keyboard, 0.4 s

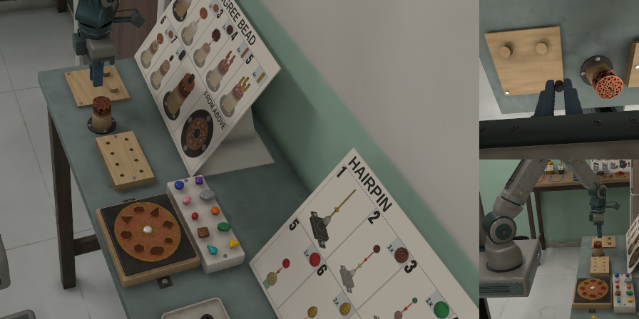R -179 911 1126, 0 100 0, 42 0 -91, 12. Base. Camera 984, 10 70 71, 99 -15 0

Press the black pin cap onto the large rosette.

> d18 r21 s56 x12
